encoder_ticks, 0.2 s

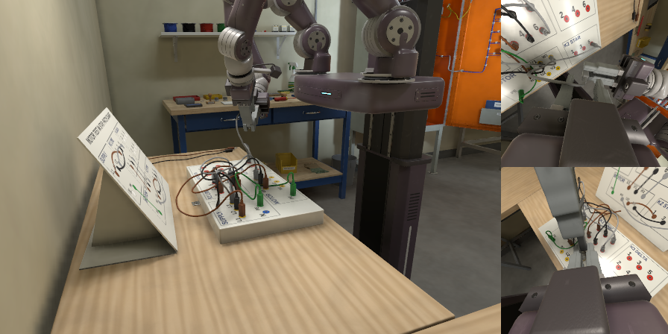R joints 11 35 35 133 -58 -64 -23, 330 -65 1019, 41 71 -58, 87 -50 0, 12. L joints -17 35 8 114 53 45 -58, 343 -29 1060, -29 -50 -82, -40 -71 57, 40. Torso joints 836. Base. Camera 635 876 1210, -29 -90 -31, -95 32 -3
2168,2446,2442,3560,1383,1315,1782,12,1852,2449,2139,3349,2646,2557,1390,40,836,0,0,2048

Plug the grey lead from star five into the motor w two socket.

2167,2446,2442,3560,1383,1314,1782,0,1833,2481,2147,3323,2668,2551,1379,40,836,0,0,2048
